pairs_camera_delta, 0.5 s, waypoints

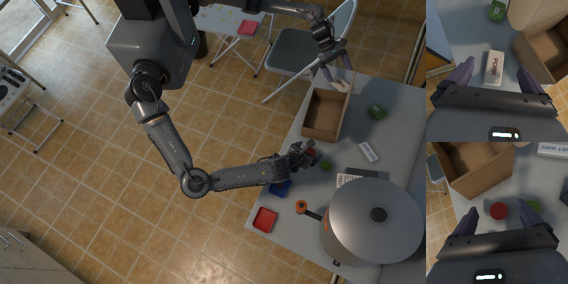R 401 37 1211, 63 -21 75, 71 55 -44, 86. L 567 -308 1305, 51 81 29, -84 55 -6, 94. Base. Camera 1217, -22 -42 -88

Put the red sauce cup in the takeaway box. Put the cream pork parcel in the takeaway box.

R: position x=+13 y=+7 z=+26 rotation rx=+0.1 ry=+0.2 rz=+0.3 grip=-8 | L: position x=+8 y=+13 z=+14 rotation rx=+0.0 ry=-0.1 rz=+0.1 grip=-4 | base forward=+0 left=+0 turn_left=+0.0
